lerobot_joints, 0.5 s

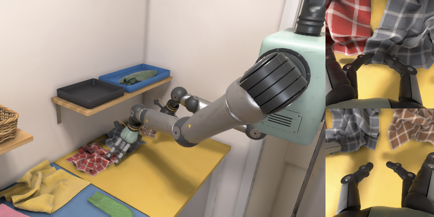R joints 10 2 -12 97 11 -82 92, 611 -182 894, 42 -1 -91, -1 -100 0, 30, tips 0 -25 145, 23 102 129, 0 23 146, -23 102 129. L joints 38 -14 -27 41 7 -66 118, 684 -18 818, 30 1 -95, 7 -100 2, 27, tips 0 21 145, 23 -103 129, 0 -24 146, -23 -102 129. Torso joints 856. Base. Camera -24 854 1549, 47 -79 -41, -84 -54 8
{"right_j1.pos": 10.4, "right_j2.pos": 2.1, "right_j3.pos": -12.3, "right_j4.pos": 96.5, "right_j5.pos": 11.0, "right_j6.pos": -81.6, "right_j7.pos": 91.9, "right_grip.pos": 24, "right_thumb_x.pos": 0.0, "right_thumb_y.pos": -24.6, "right_thumb_z.pos": 144.9, "right_index_x.pos": 23.0, "right_index_y.pos": 102.4, "right_index_z.pos": 129.4, "right_middle_x.pos": 0.0, "right_middle_y.pos": 23.1, "right_middle_z.pos": 146.4, "right_ring_x.pos": -23.0, "right_ring_y.pos": 102.1, "right_ring_z.pos": 129.2, "left_j1.pos": 38.3, "left_j2.pos": -14.1, "left_j3.pos": -27.0, "left_j4.pos": 41.1, "left_j5.pos": 6.7, "left_j6.pos": -65.9, "left_j7.pos": 118.4, "left_grip.pos": 22, "left_thumb_x.pos": 0.0, "left_thumb_y.pos": 21.0, "left_thumb_z.pos": 144.9, "left_index_x.pos": 23.0, "left_index_y.pos": -102.6, "left_index_z.pos": 129.0, "left_middle_x.pos": 0.0, "left_middle_y.pos": -24.0, "left_middle_z.pos": 146.3, "left_ring_x.pos": -23.0, "left_ring_y.pos": -102.2, "left_ring_z.pos": 129.1, "t1.pos": 856.4, "forward.pos": 0.0, "left.pos": 0.0, "turn_left.pos": 0.0}

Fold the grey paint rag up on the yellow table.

{"right_j1.pos": 10.4, "right_j2.pos": 2.1, "right_j3.pos": -12.3, "right_j4.pos": 96.5, "right_j5.pos": 11.0, "right_j6.pos": -81.6, "right_j7.pos": 91.9, "right_grip.pos": 24, "right_thumb_x.pos": 0.0, "right_thumb_y.pos": -25.1, "right_thumb_z.pos": 144.9, "right_index_x.pos": 23.0, "right_index_y.pos": 101.8, "right_index_z.pos": 130.2, "right_middle_x.pos": 0.0, "right_middle_y.pos": 23.2, "right_middle_z.pos": 146.4, "right_ring_x.pos": -23.0, "right_ring_y.pos": 102.2, "right_ring_z.pos": 129.1, "left_j1.pos": 38.1, "left_j2.pos": -14.2, "left_j3.pos": -26.7, "left_j4.pos": 40.8, "left_j5.pos": 6.4, "left_j6.pos": -65.5, "left_j7.pos": 118.4, "left_grip.pos": 2, "left_thumb_x.pos": 0.0, "left_thumb_y.pos": 13.1, "left_thumb_z.pos": 145.1, "left_index_x.pos": 23.0, "left_index_y.pos": -103.2, "left_index_z.pos": 128.5, "left_middle_x.pos": 0.0, "left_middle_y.pos": -17.1, "left_middle_z.pos": 147.2, "left_ring_x.pos": -23.0, "left_ring_y.pos": -102.3, "left_ring_z.pos": 128.9, "t1.pos": 856.2, "forward.pos": 0.1, "left.pos": 0.1, "turn_left.pos": 0.0}
